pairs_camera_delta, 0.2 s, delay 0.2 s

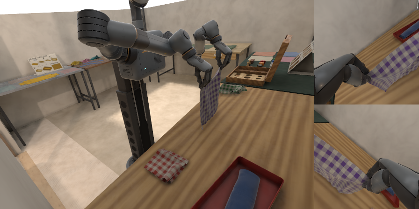R 212 -99 735, 9 84 54, 83 23 -50, 0, tips 16 41 123, 24 51 125, 6 50 126, -13 48 121. L 368 -221 904, 0 87 49, -76 -32 57, 0, tips 17 -45 123, 24 -54 125, 6 -47 124, -13 -48 121. Base. Camera 1379, -11 -88 -47

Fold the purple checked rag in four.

R: position x=+10 y=+19 z=+3 rotation rx=-0.9 ry=+1.8 rz=-1.3 grip=+1 thumb thumb_x=+5 thumb_y=+25 thumb_z=-12 index index_x=-1 index_y=-17 index_z=-7 middle middle_x=+0 middle_y=-9 middle_z=-5 ring ring_x=+0 ring_y=+0 ring_z=+0 | L: position x=+11 y=+19 z=+3 rotation rx=-1.5 ry=+0.1 rz=-1.8 thumb thumb_x=+3 thumb_y=-25 thumb_z=-12 index index_x=-1 index_y=+17 index_z=-8 middle middle_x=+0 middle_y=+7 middle_z=-4 ring ring_x=+0 ring_y=+0 ring_z=+0 | base forward=+0 left=+0 turn_left=+0.0
